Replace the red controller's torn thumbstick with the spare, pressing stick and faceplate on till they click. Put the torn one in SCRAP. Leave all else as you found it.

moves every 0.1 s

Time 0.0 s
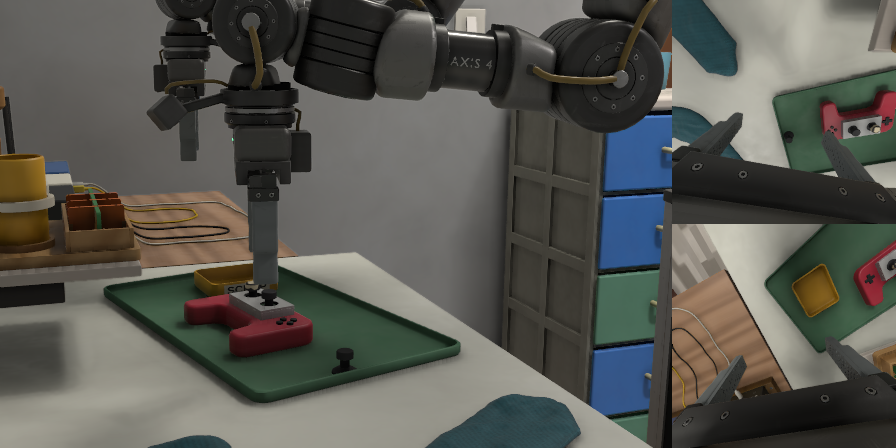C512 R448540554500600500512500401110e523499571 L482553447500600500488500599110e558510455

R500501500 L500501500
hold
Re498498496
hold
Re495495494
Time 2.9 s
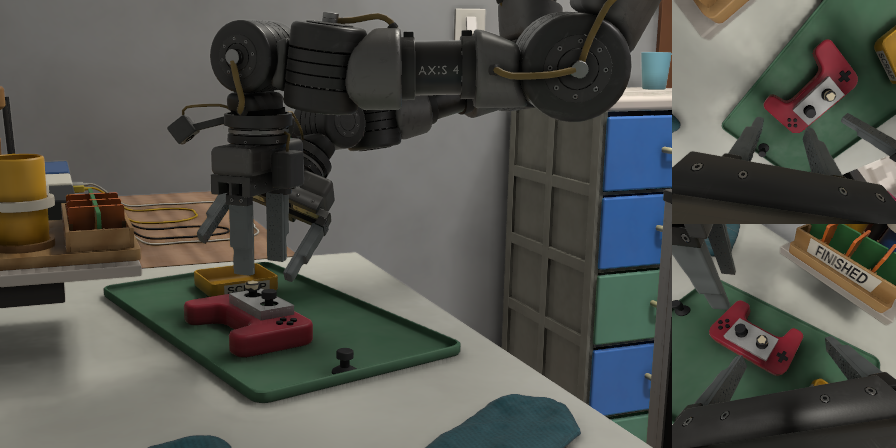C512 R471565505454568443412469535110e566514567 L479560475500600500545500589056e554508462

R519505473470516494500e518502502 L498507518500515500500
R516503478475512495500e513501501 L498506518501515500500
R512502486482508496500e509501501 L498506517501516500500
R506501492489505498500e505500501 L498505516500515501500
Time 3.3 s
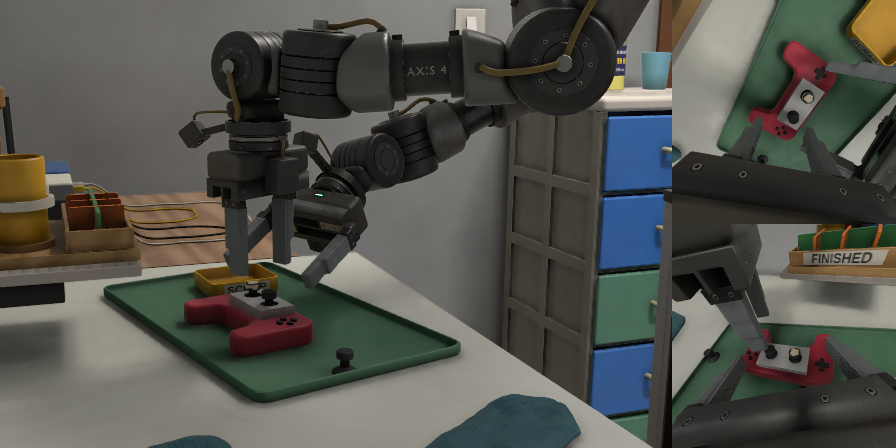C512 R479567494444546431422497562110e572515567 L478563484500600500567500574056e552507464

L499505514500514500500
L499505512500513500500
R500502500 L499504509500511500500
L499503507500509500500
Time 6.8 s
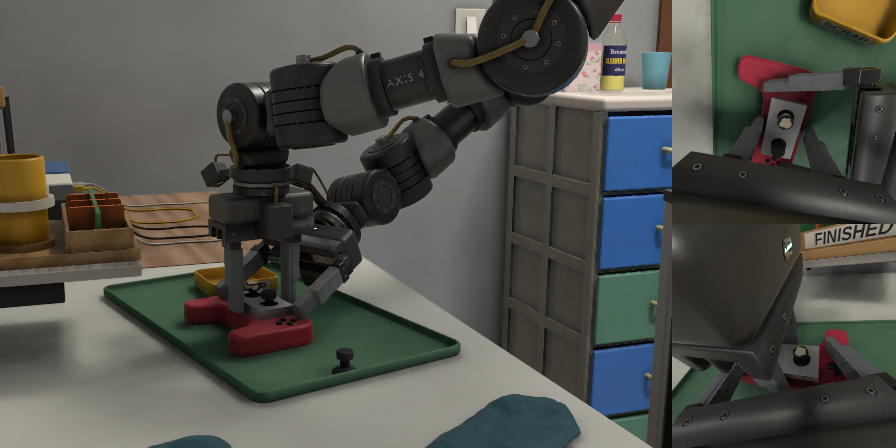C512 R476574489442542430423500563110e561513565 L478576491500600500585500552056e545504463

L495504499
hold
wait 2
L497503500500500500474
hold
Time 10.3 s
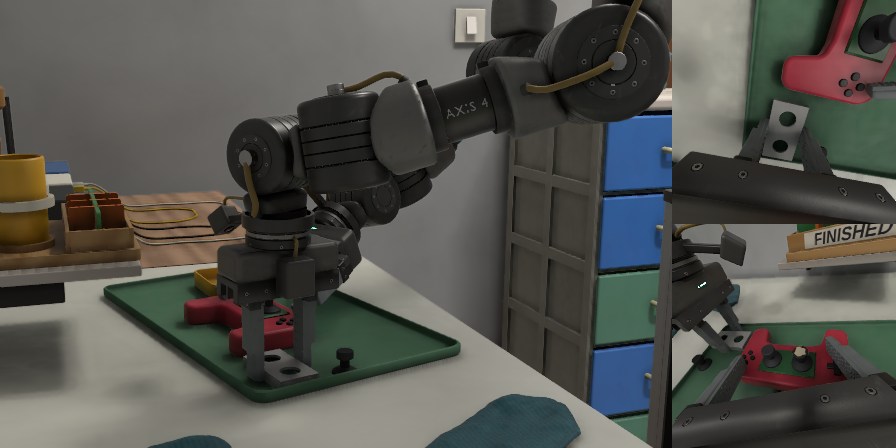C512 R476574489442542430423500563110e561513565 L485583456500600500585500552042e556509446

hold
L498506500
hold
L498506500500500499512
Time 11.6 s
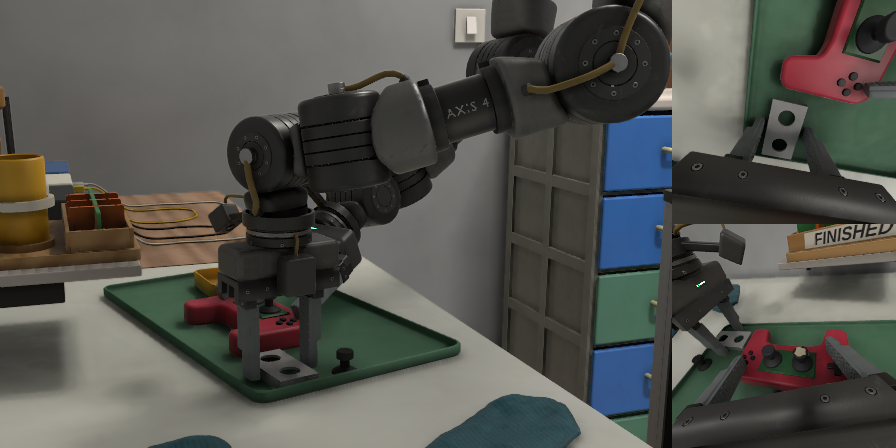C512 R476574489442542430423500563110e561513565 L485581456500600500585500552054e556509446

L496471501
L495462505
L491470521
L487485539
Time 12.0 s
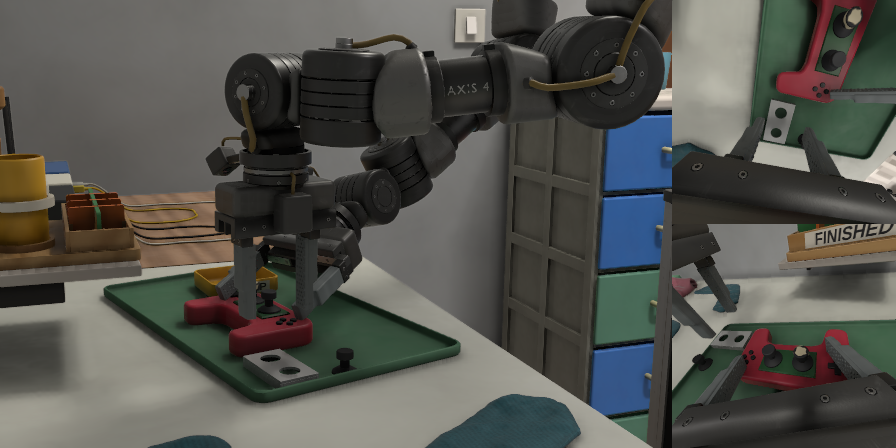C512 R476574489442542430423500563110e561513565 L484568460499600500585501552054e557510454

L483496549
L482501552
L483503552
L484504551
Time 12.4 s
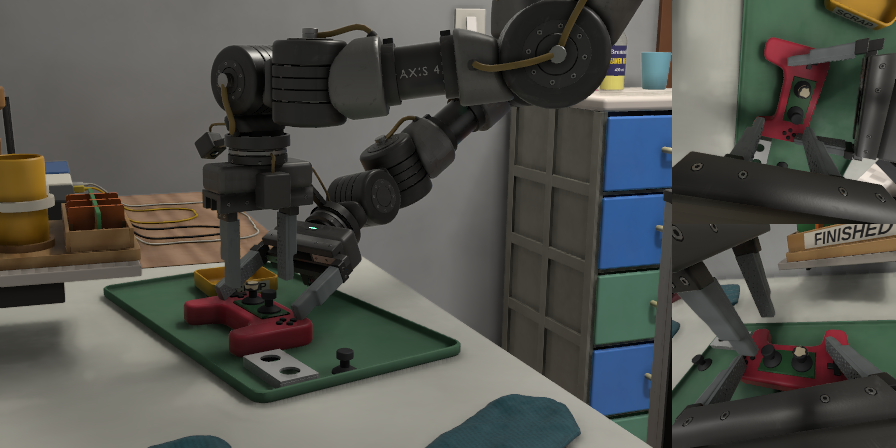C512 R476574489442542430423500563110e561513565 L477566485500600499585500552054e549506461

L486510541
L489518530
L493520515
L496517503
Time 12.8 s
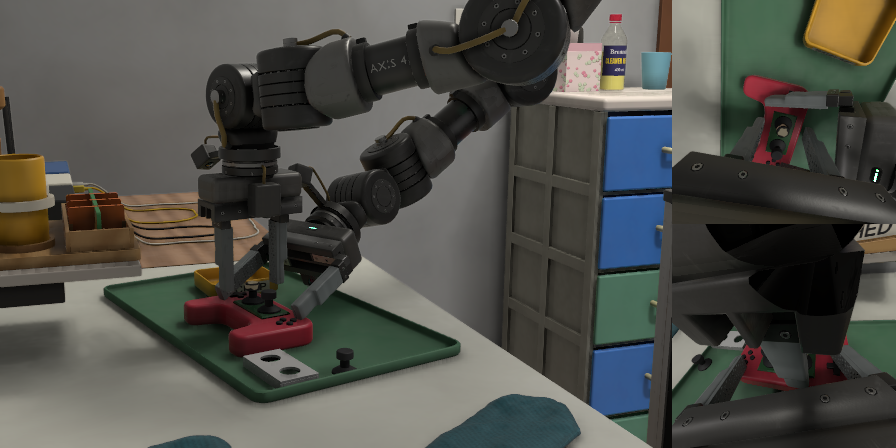C512 R476574489442542430423500563110e561513565 L475571496500600499585500552054e541501466

L497511499
hold
hold
hold
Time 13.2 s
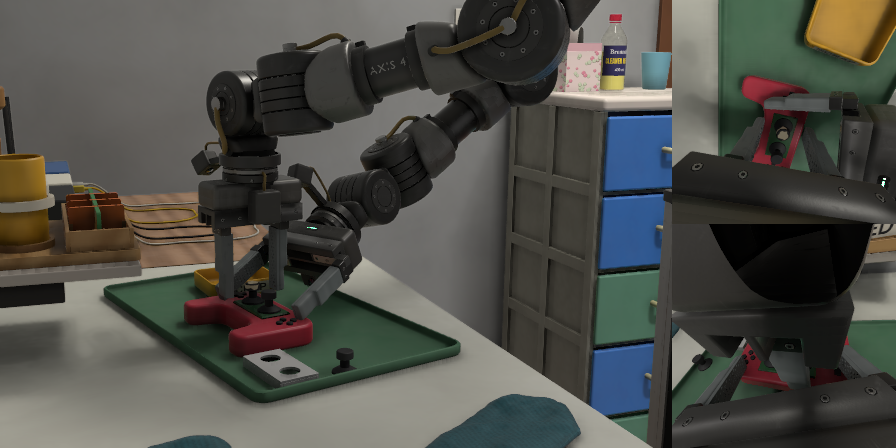C512 R476574489442542430423500563110e561513565 L475573496500600500585500552054e541501466

L497504499
hold
L497504499500500500460
L497503499500500500460
L498503499500500499460
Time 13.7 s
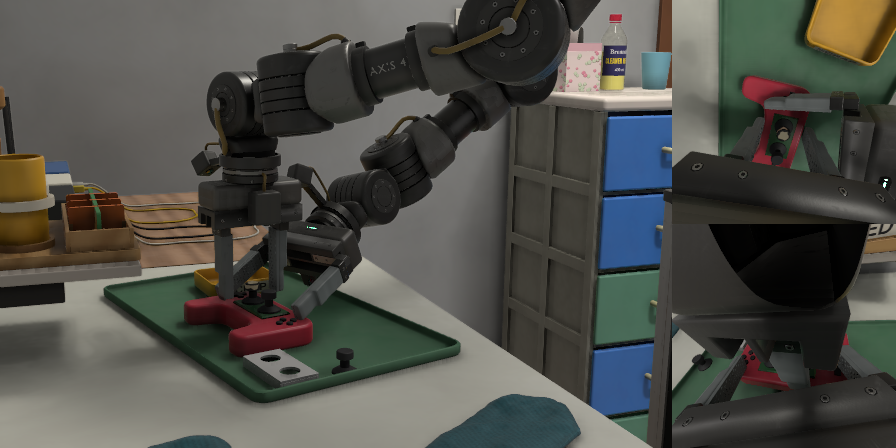C512 R476574489442542430423500563110e561513565 L474573496499600500585501552048e541501465

L498504499501500499460
L497504500501500500467
L497503500500500500500
hold
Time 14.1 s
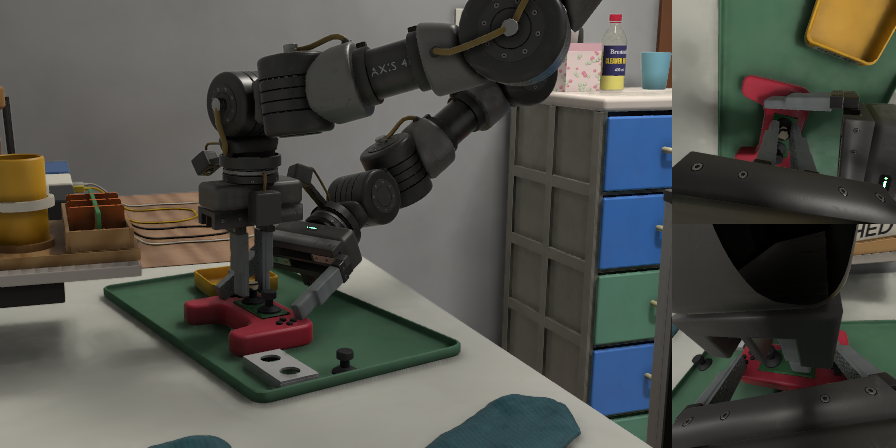C512 R476574489442542430423500563110e561513565 L475573496499600500585500552016e541501465

hold
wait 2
L497500499
L497496499
L497492499
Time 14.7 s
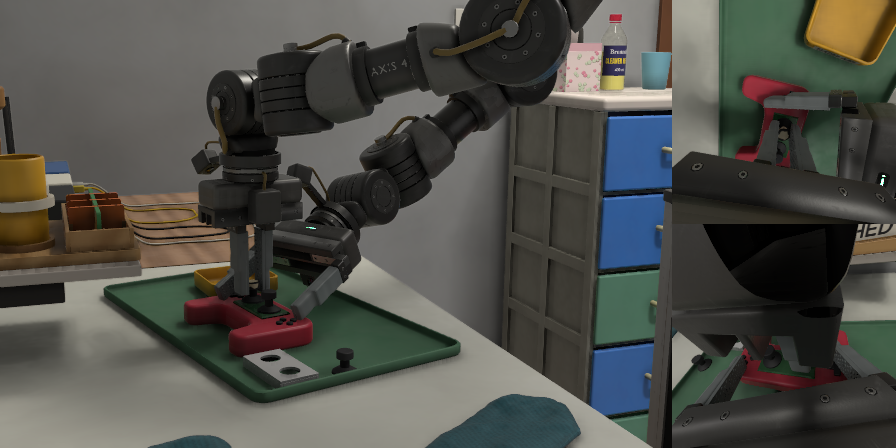C512 R476574489442542430423500563110e561513565 L475573496500600500585500552016e542501465

L497490499
L498492500
R503524505 L498496500
R502518505505500496500 L497497500
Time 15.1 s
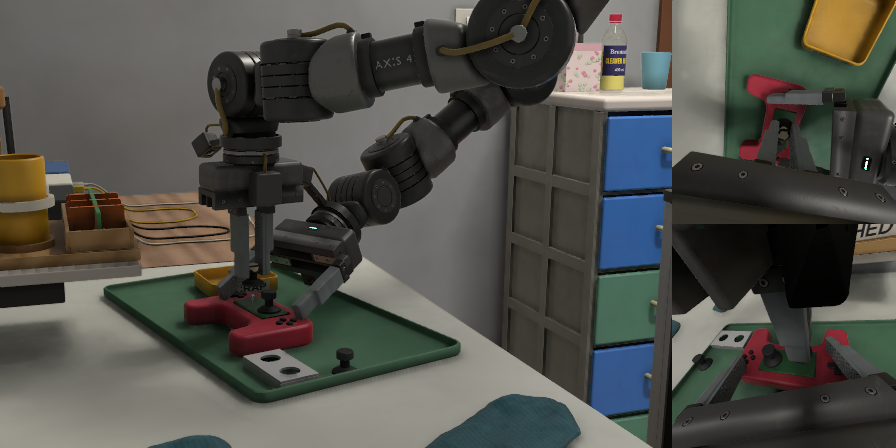C512 R476574489442542430423500563110e561513566 L475568496499600500585501552016e543502466

R503509505504500497500 L497498499
R508499510503500498500e524504503 L497497500
R514488517501501499500e535504505 L498496502
R523484527e543503512 L499494511502500502500
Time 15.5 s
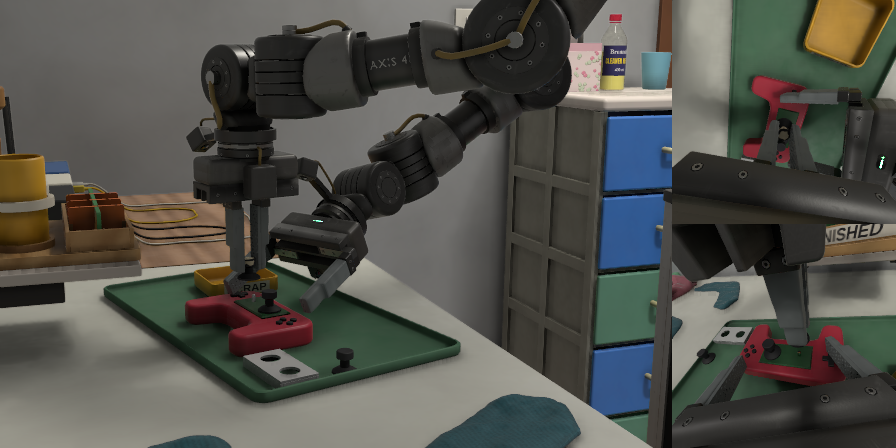C512 R479572493443544431423500564110e570515567 L473566496500600500585500552016e543502467

R533489536e547502519 L498494522504500504500
R538495538502500499500e550499515 L496498530505500506500
R540497536503500498500e549496513 L493500535506500507500e497497506
R541498534504500497500 L492502538508500508500e494496504
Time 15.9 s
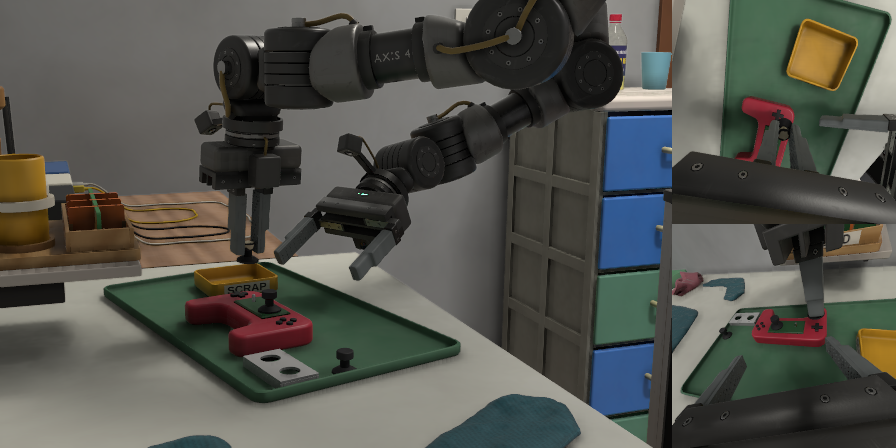C512 R494568508443546432423500564110e590515574 L472563508492599507585503553016e543502470

R542498534504500497500 L492502538508500508500e492495502
R540497533503500497500 L493501538508500507500e493495503
R537497530503499497500 L493502538508500508500e493495503
R527499523 L494510533508501508500e494496501
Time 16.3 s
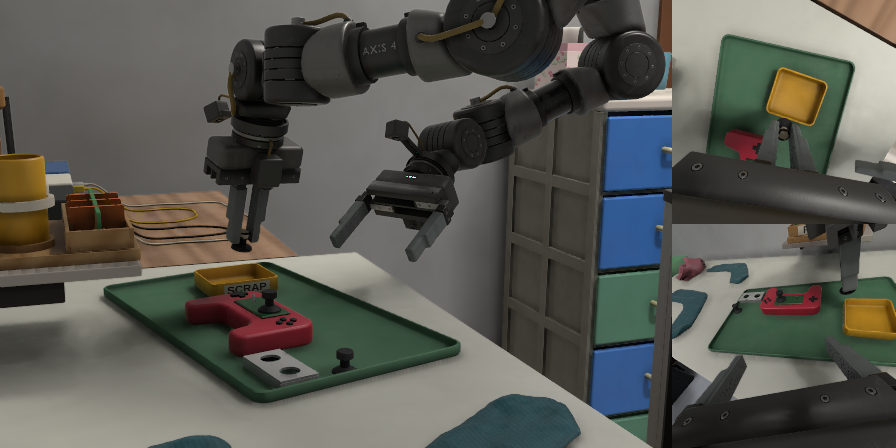C512 R512566522446553434423500564110e607511583 L469564524481597518584507553016e540499471

R517501515501500499500 L494518526508501508500e497498500
R508501506 L496521514506500506500
L498518505504500504500
L499511500
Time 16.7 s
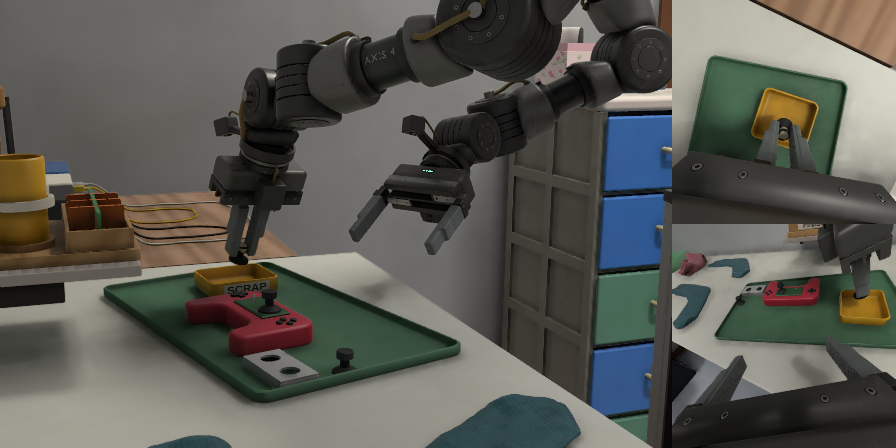C512 R516565526446554435423500564110e612509586 L467571531473593526584509553016e539499471

L500505500501500501500
R500502500
L500502500
hold
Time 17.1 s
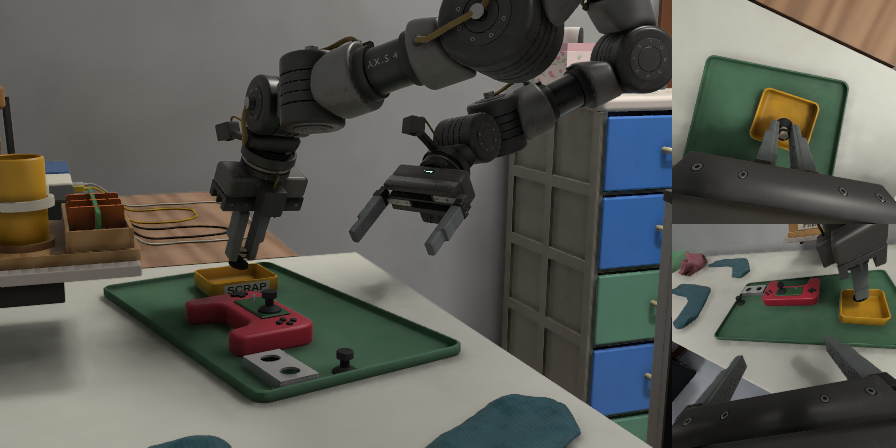C512 R516565526446554435423500564110e612509586 L467571531472592527584510554016e540499471

hold
L501501500
L502501500
hold
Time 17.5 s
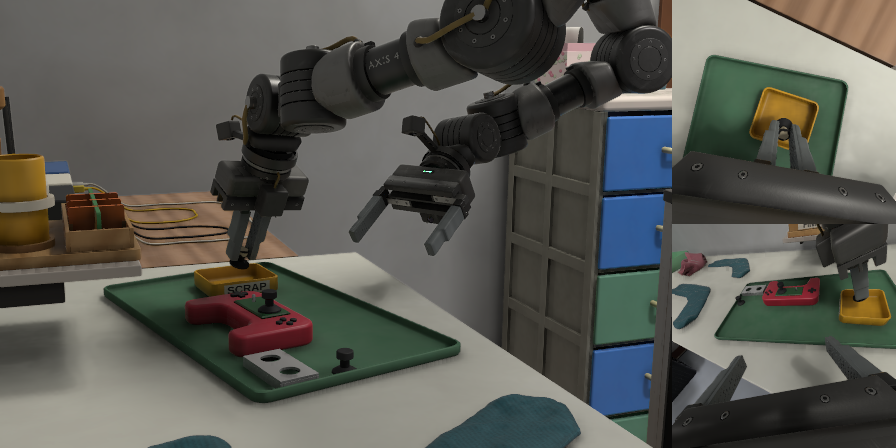C512 R516566526446554435423500564110e612510586 L468571531472592527584510554016e540499471

L501502500
hold
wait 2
Le493497495
Le488493491
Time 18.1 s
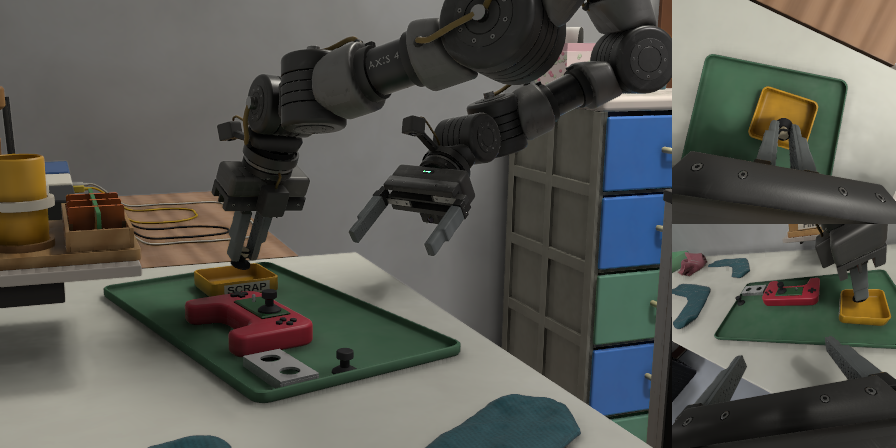C512 R516566526446554435423500564110e612510586 L468571531472592527584510553016e539499470

L499501500e486492491
L500502500500500499500e487492494
L500506500499500498500e489492501
L500512501498500497500
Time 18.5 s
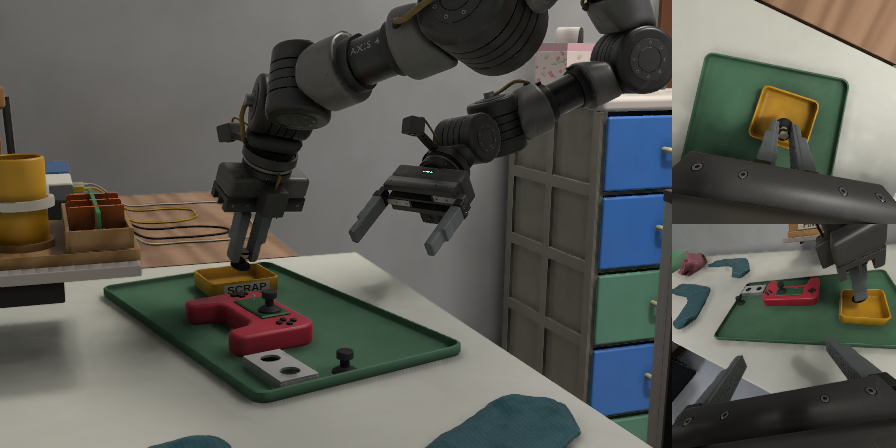C512 R516566526446554435423500564110e612510586 L468572531473593526584509553016e534496468

L499516502496500496500
L500517502496500496500
L500514501
L500510500
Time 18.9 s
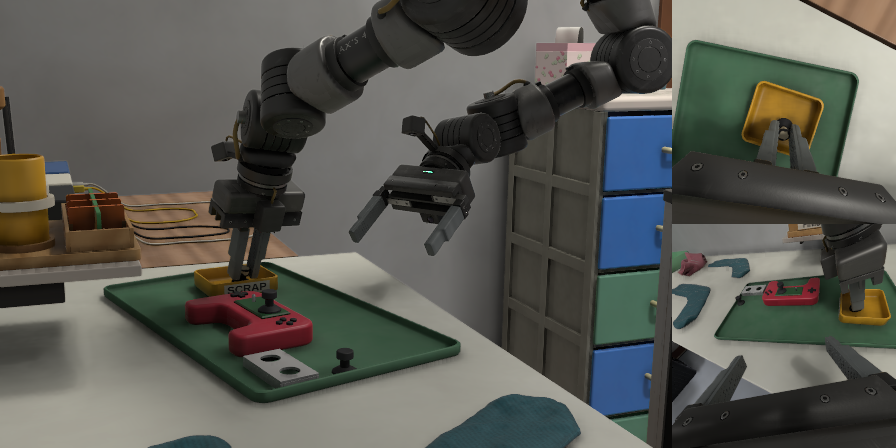C512 R516566526446554435423500564110e612510586 L468578532478595522584507553016e531491476

L499505499
hold
hold
L499504499499500500512
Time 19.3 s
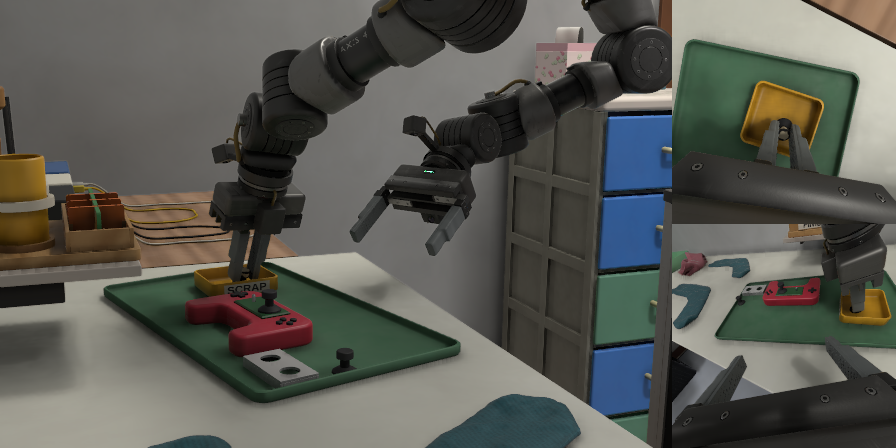C512 R517565526446554435423500564110e612510586 L468579532477595522584508553016e530491476

hold
hold
hold
hold
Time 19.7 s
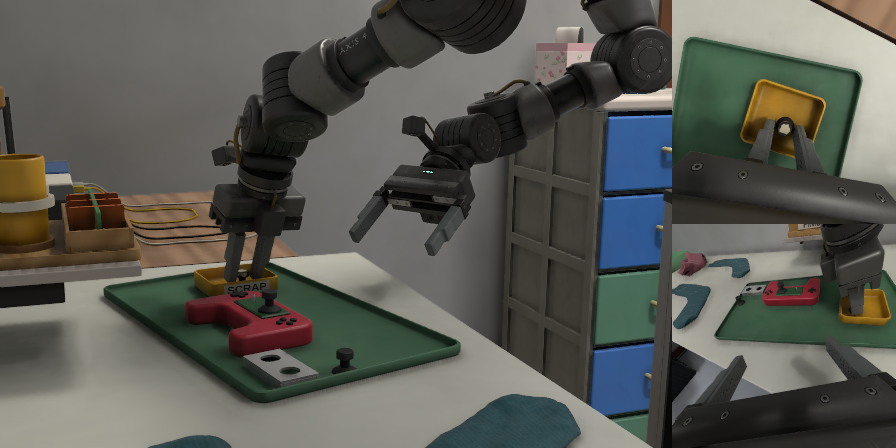C512 R516566526446554435423500564110e612510586 L468579531477595522584508553028e531491476

hold
hold
hold
L500495500500500499500
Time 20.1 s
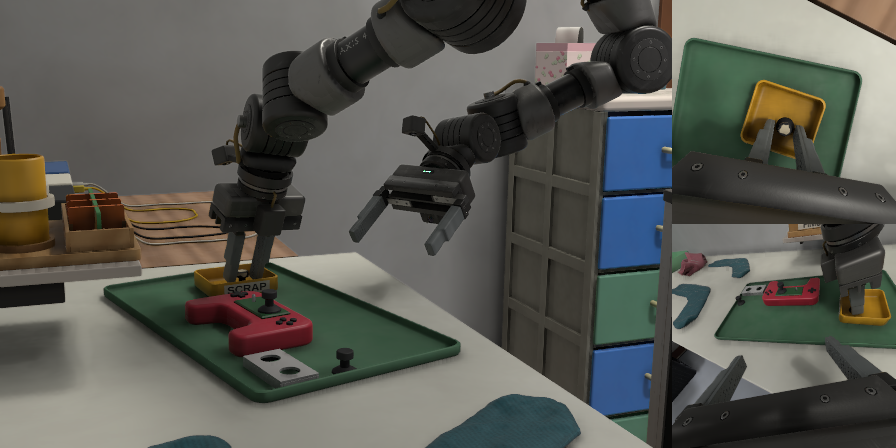C512 R516566526446554435423500564110e612510586 L468579531477595522584508553028e531491476

L500486499499500498500
L502474496498500498500
L505467490497500497500
L512477473497500497500
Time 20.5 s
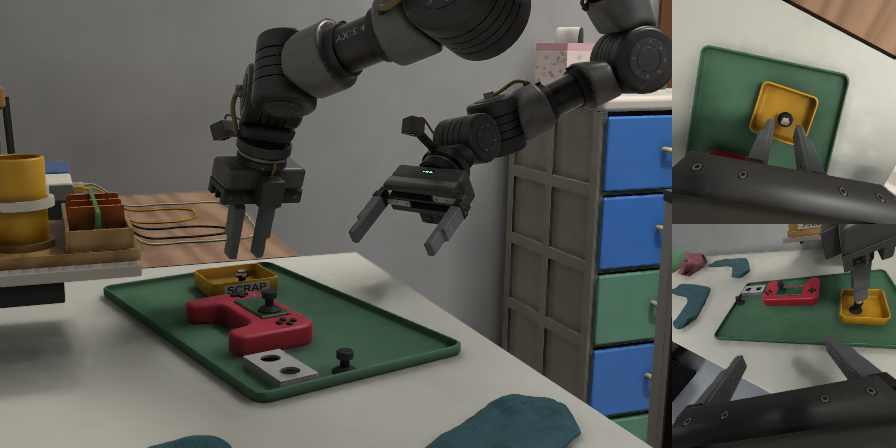C512 R516566526446554435423500564110e612510586 L469571530479596520585507553028e531493471

L519492458497500496500
L523501449496500496500
L522502449496500496500
L523503449496500496500
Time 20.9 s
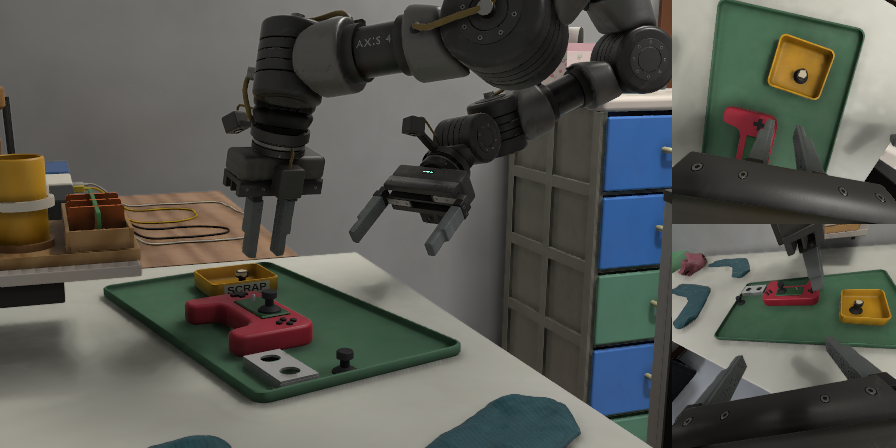C512 R516566526446554435423500564110e612510586 L478566510485598514585506553028e539500457

L523503451497500496500
L523503450496500495500
L521502454496500496500
L515502464e523512513
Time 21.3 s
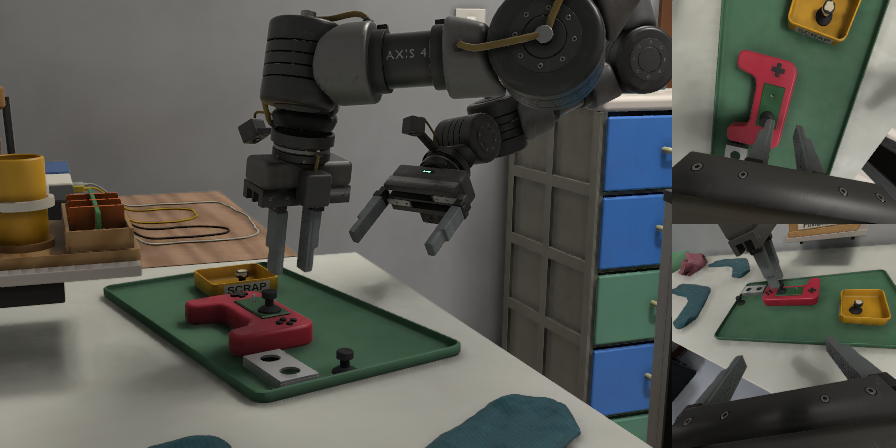C512 R516566526446554435423500564110e612510586 L487566489490599509585504552028e547505449

L512503474498500497500e527514531
L513505480e522510531
L511504482498500498500e516506524
L509505481498500498500e513504521
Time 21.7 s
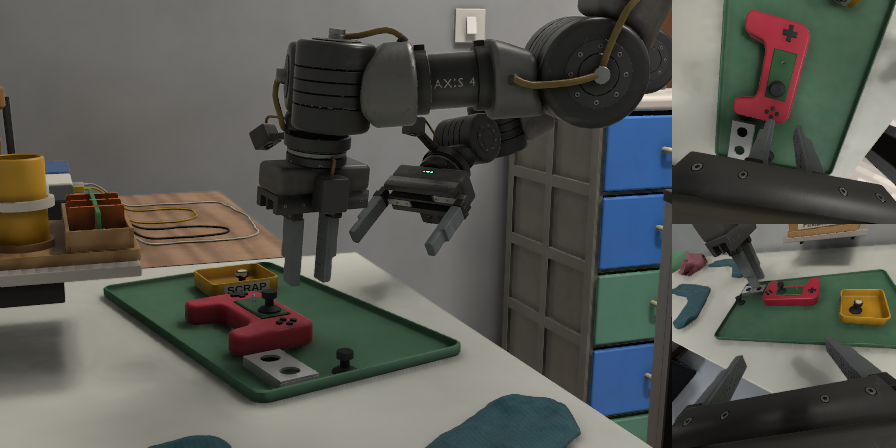C512 R516566526446554435423500564110e612510586 L491566479492599507585503553028e557510459

L513504471497500497500e515504523
L518504459497500497500e519504523
L521510457497500496500e521506506
L519518463496500496500e519507484
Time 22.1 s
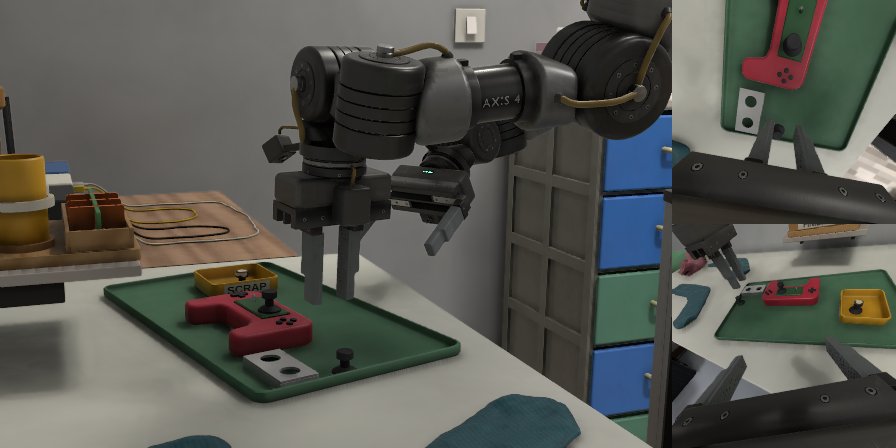C512 R516566526446554435423500564110e612510586 L498567463497600504585500552028e565512464

L511521477e514505473
L503520491498500499500e507502475
L500514498
hold
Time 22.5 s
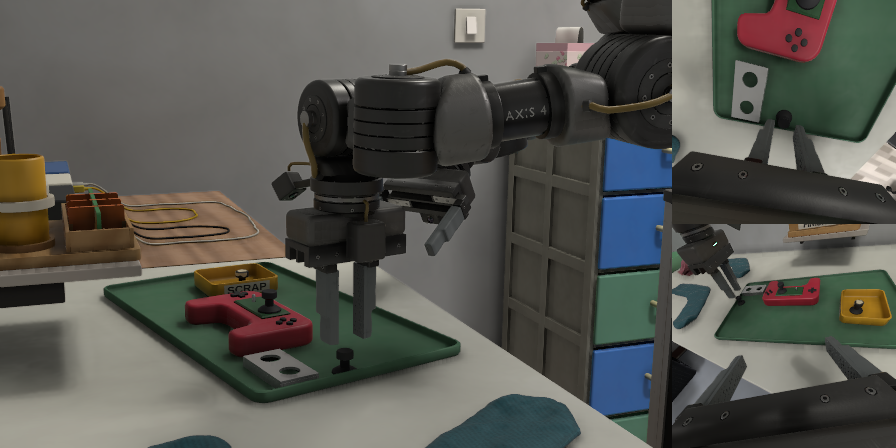C512 R516566526446554435423500564110e612510586 L501574457500600500585500552028e569514452

L500502502500500500500
hold
hold
hold
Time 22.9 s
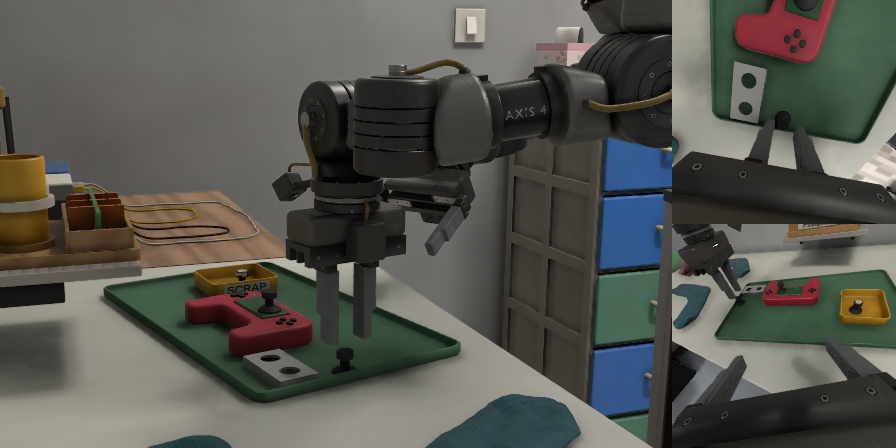C512 R516566526446554435423500564110e612510586 L501574457500600500585500552028e569514452

L499505500
L499509500
L499514501
L499516500
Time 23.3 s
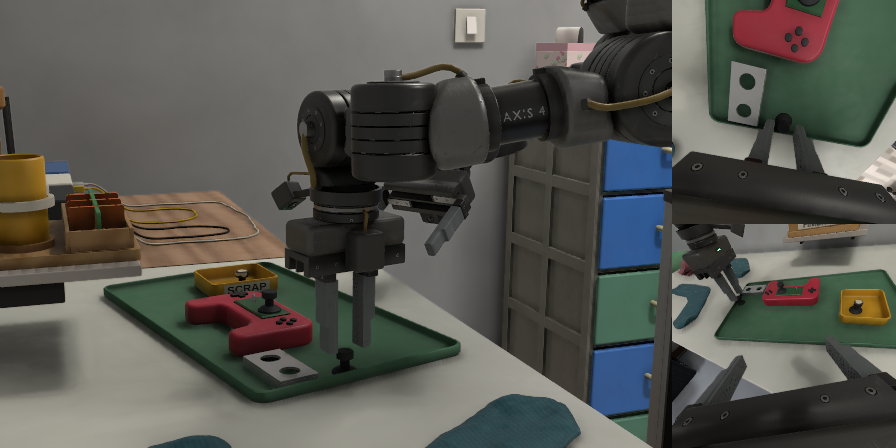C512 R516566526446554435423500564110e612510586 L501577457500600500585500552028e568513447

L499514500
L499510500
L500506501
L500503501
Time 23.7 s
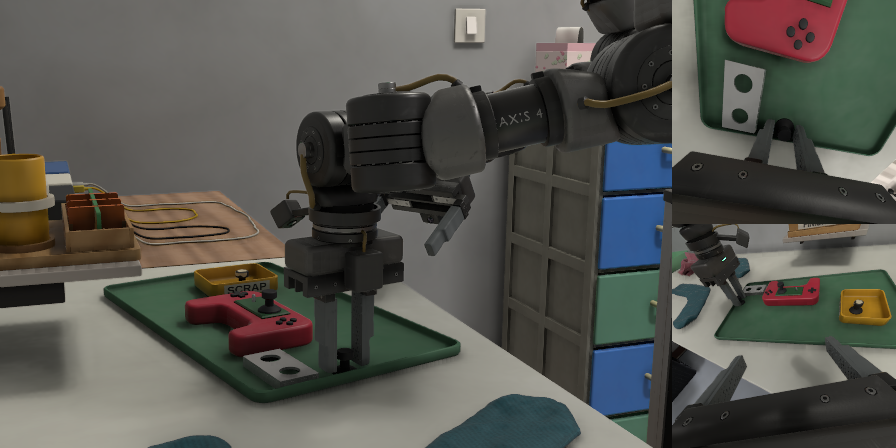C512 R516566526446554435423500564110e612510586 L501581457500600500585500552028e568513443

hold
hold
L500502500500500500472
hold
hold
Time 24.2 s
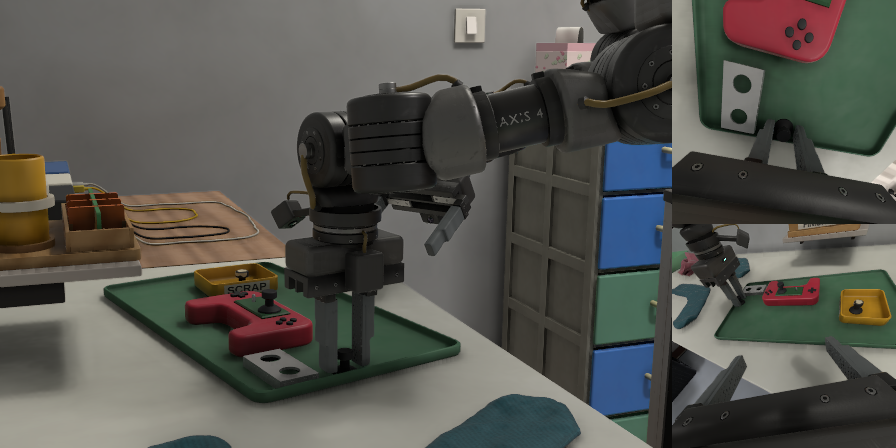C512 R516566526446554435423500564110e612510586 L501582457500600500585500552023e568513443

hold
hold
hold
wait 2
L499494500
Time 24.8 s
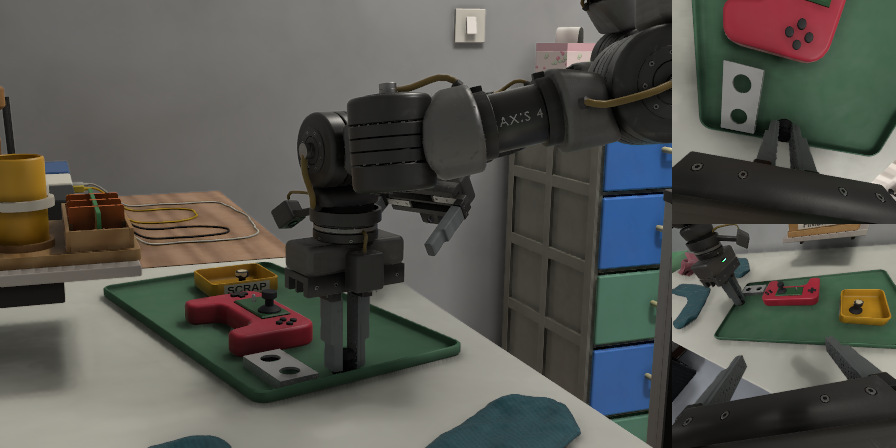C512 R516566526446554435423500564110e612510586 L501582457500600500585500552016e568513443

L499485500
L498472502
L496464505e498500561
L488472518e493496547
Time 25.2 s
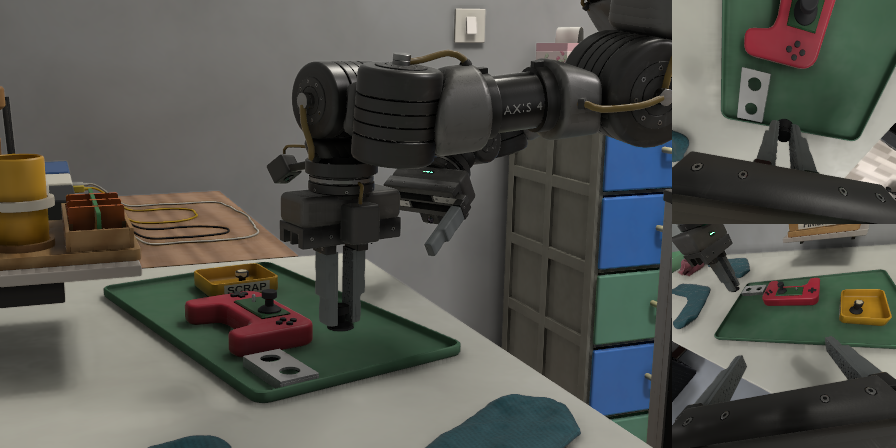C512 R516566526446554435423500564110e612510586 L499568459500600501585500552016e568513459

L479484534
L470493542
L468500543
L468502544
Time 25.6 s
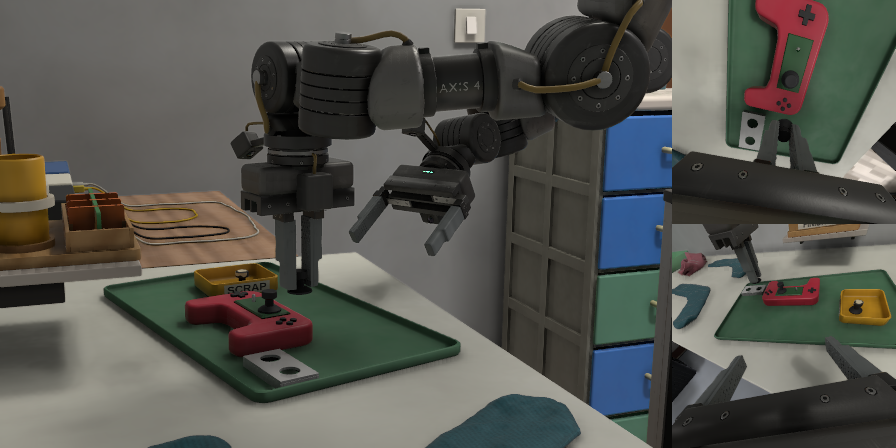C512 R516566526446554435423500564110e612510586 L487566476500600499585500552016e558510462

L469501545
L470502544
L473506540
L482511525
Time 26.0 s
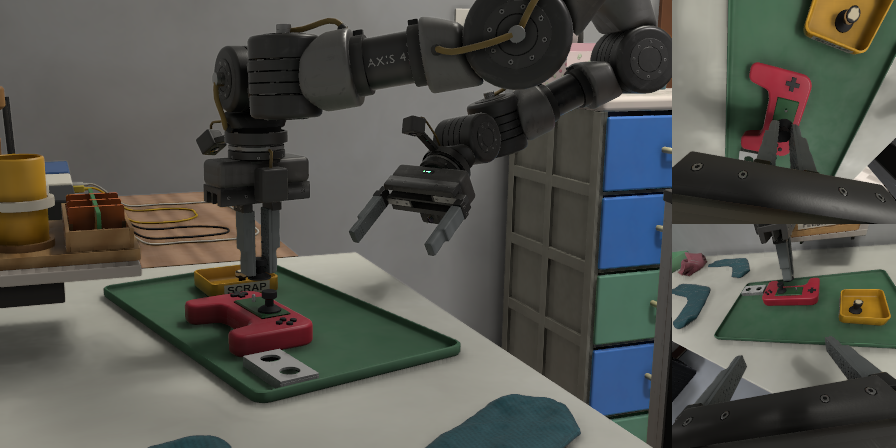C512 R516566526446554435423500564110e612509586 L476567494500600499585500552016e542502463

L491514511
L497511503
hold
hold
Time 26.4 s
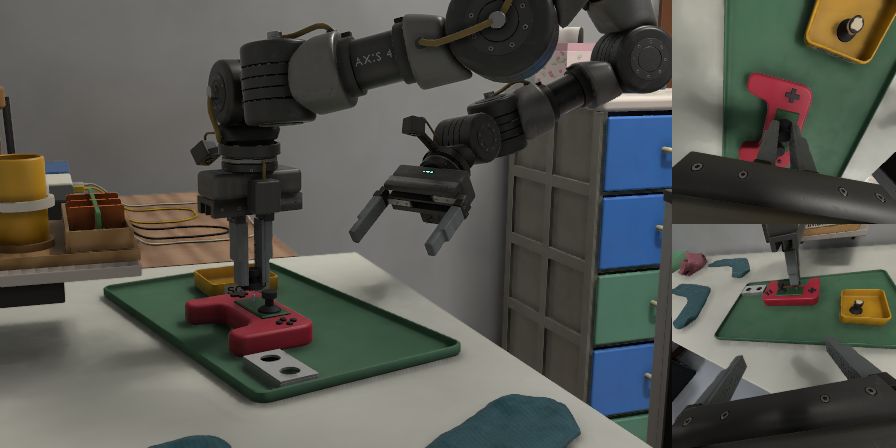C512 R516566526446554435423500564110e612510586 L475570495500600500585500552016e539500463

L500501501
hold
hold
L501505501
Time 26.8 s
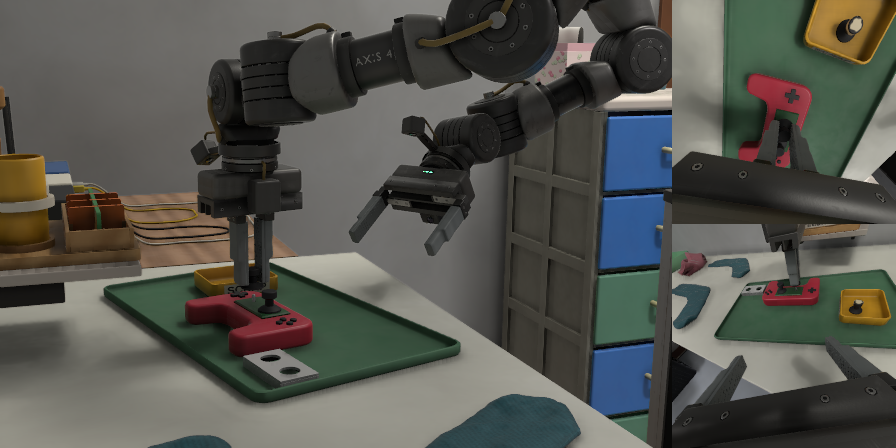C512 R516566526446554435423500564110e612510586 L475570495500600500585500552016e539500463

L501508501
L500510501
L500511501
L499513500
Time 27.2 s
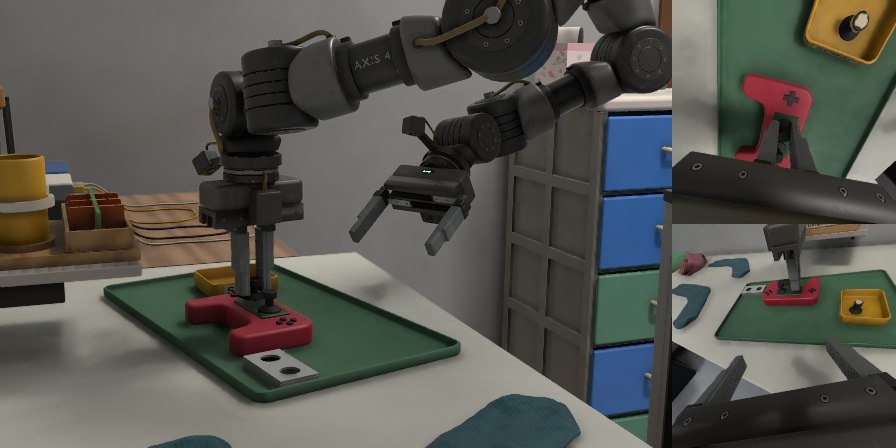C512 R516566526446554435423500564110e612509586 L475574496500600500585500552016e538499463

L500517500
L500519500
L500521500
L500522500
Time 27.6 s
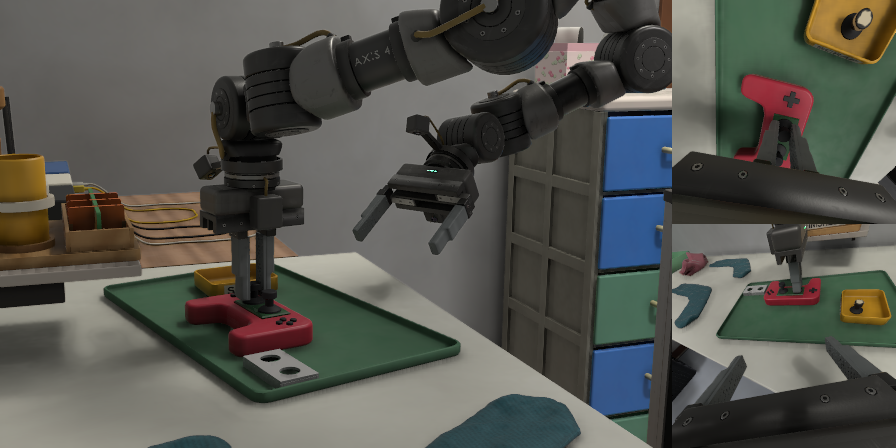C512 R518565526446553435423500564110e612509586 L475575496499600500585501552016e536498463

hold
L500518500
L500514500
L500510500
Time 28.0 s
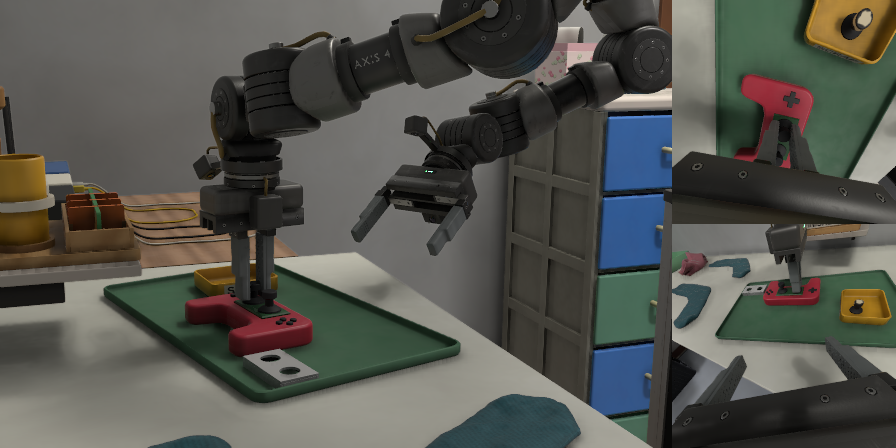C512 R517566526446554435423500564110e612510586 L475575496499600500585501552016e537498463

L500506500
L500505500
hold
hold
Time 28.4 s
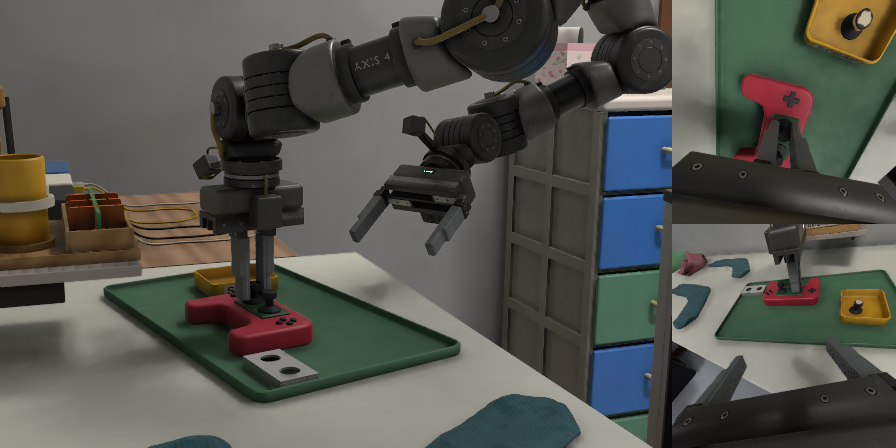C512 R517565526446554435423500564110e612510586 L475575496499600500585501552016e538499462

L500505500500500499512
hold
hold
hold
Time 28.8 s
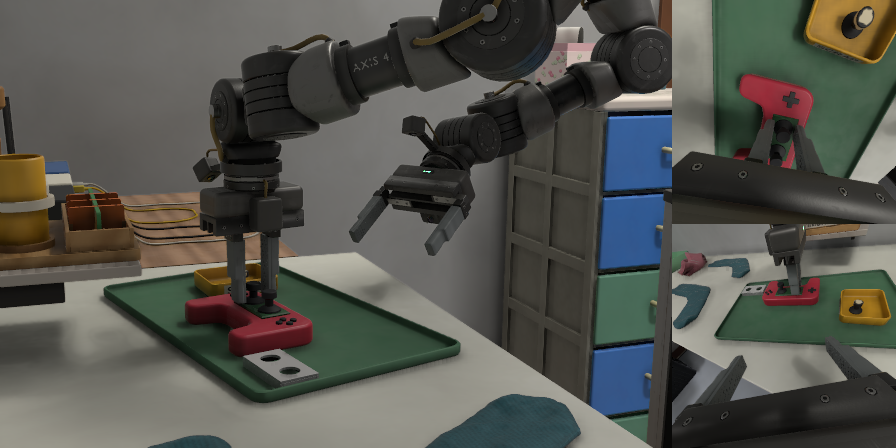C512 R516566526446554435423500564110e612510586 L475575496500600500585500552028e537499463

hold
hold
hold
hold
L500495500500500500528
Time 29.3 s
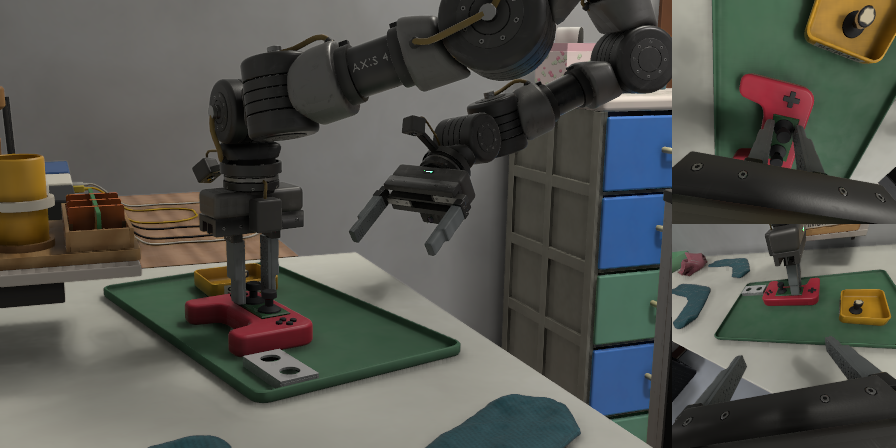C512 R516566526446554435423500564110e612510586 L475575495500600500585500552028e537499463

L500488500
L501481495
L504479486
L508486471
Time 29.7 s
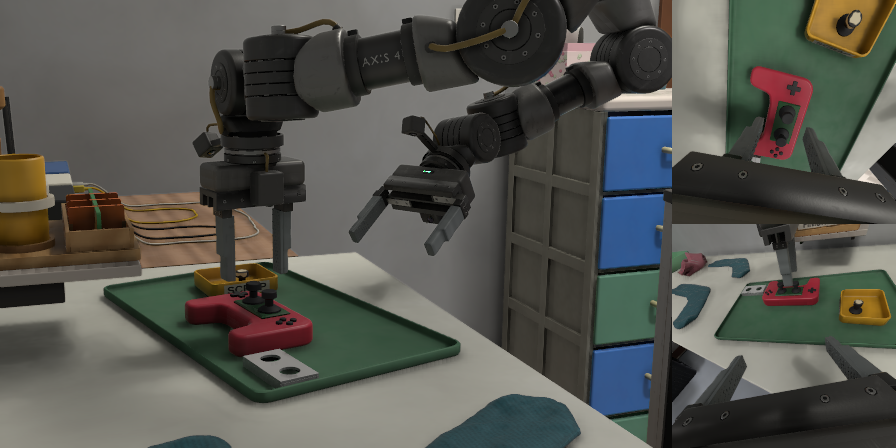C512 R516566526446554435423500564110e612510586 L476566491500600500585500552056e541501463

L510496458
L512502451
L512503450
L512503452
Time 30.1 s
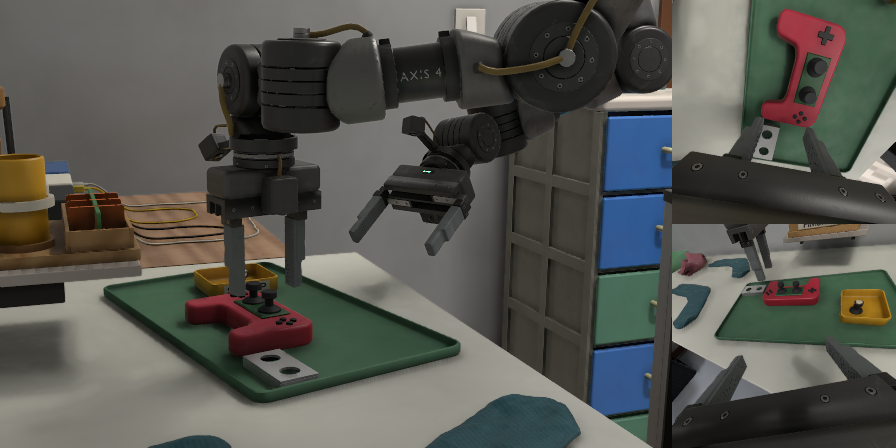C512 R516566526446554435423500564110e612510586 L481566471500600500585500552056e549506457

L512504454
L510513462
L507521472
L503523484
